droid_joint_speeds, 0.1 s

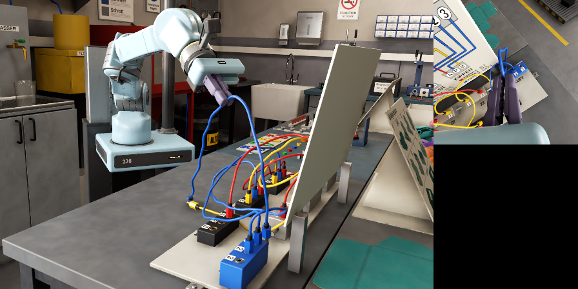R joints 22 69 80 35 123 -56 18, 893 -38 307, 79 16 -60, 19 -98 0, 3. Torso joints 550. Camera 1506 -349 393, -87 43 -24, 43 90 4

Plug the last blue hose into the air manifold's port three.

[-0.15, -0.30, -0.29, -0.17, -0.12, -0.19, 0.73, 0.99, 0.000]
